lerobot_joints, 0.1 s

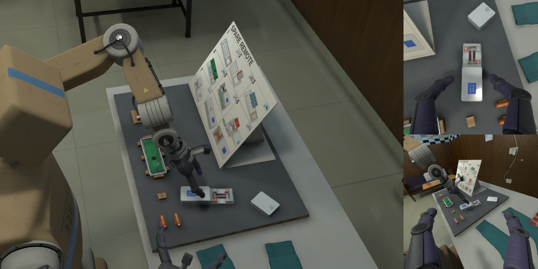R joints 10 68 14 142 -49 10 -167, 358 -196 1061, 49 82 -31, 80 -56 -21, 126, tips 0 -74 146, 0 74 147. L joints 115 10 -118 104 -56 -10 -98, 471 93 889, 43 -11 -89, -19 -98 3, 66, tips 0 42 146, 0 -40 147. Torso joints 438. Base. Camera 176 -723 2006, 23 65 -73, 96 -28 5
{"right_j1.pos": 10.4, "right_j2.pos": 67.9, "right_j3.pos": 14.2, "right_j4.pos": 142.2, "right_j5.pos": -48.8, "right_j6.pos": 9.7, "right_j7.pos": -166.9, "right_grip.pos": 100, "right_thumb_x.pos": 0.0, "right_thumb_y.pos": -74.4, "right_thumb_z.pos": 146.1, "right_index_x.pos": 0.0, "right_index_y.pos": 73.6, "right_index_z.pos": 146.7, "left_j1.pos": 114.9, "left_j2.pos": 9.7, "left_j3.pos": -118.1, "left_j4.pos": 104.2, "left_j5.pos": -56.4, "left_j6.pos": -10.2, "left_j7.pos": -97.7, "left_grip.pos": 52, "left_thumb_x.pos": 0.0, "left_thumb_y.pos": 42.3, "left_thumb_z.pos": 146.1, "left_index_x.pos": 0.0, "left_index_y.pos": -40.2, "left_index_z.pos": 146.6, "t1.pos": 438.4, "forward.pos": 0.0, "left.pos": 0.0, "turn_left.pos": 0.0}

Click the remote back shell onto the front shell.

{"right_j1.pos": 10.4, "right_j2.pos": 67.9, "right_j3.pos": 14.2, "right_j4.pos": 142.2, "right_j5.pos": -48.8, "right_j6.pos": 9.7, "right_j7.pos": -166.9, "right_grip.pos": 100, "right_thumb_x.pos": 0.0, "right_thumb_y.pos": -74.4, "right_thumb_z.pos": 146.1, "right_index_x.pos": 0.0, "right_index_y.pos": 73.6, "right_index_z.pos": 146.8, "left_j1.pos": 114.1, "left_j2.pos": 8.6, "left_j3.pos": -118.9, "left_j4.pos": 103.3, "left_j5.pos": -55.3, "left_j6.pos": -12.1, "left_j7.pos": -100.4, "left_grip.pos": 52, "left_thumb_x.pos": 0.0, "left_thumb_y.pos": 41.6, "left_thumb_z.pos": 146.1, "left_index_x.pos": 0.0, "left_index_y.pos": -40.7, "left_index_z.pos": 146.6, "t1.pos": 438.3, "forward.pos": 0.0, "left.pos": 0.0, "turn_left.pos": 0.0}
